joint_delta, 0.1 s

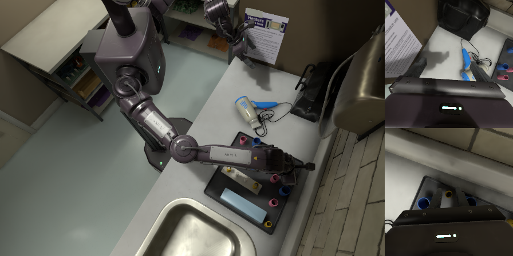R joints 73 43 -69 45 -56 -12 -98, 728 -420 978, 50 0 -87, 0 -100 0, 34. L joints 117 34 -105 115 -72 -19 -13, 554 88 1151, 64 -4 -77, -6 -100 0, 110. Torso joints 802. Base. Camera 428 -661 1907, -15 44 -89, 99 8 -12

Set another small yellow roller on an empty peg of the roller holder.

R495498499498506501499500 B500500500
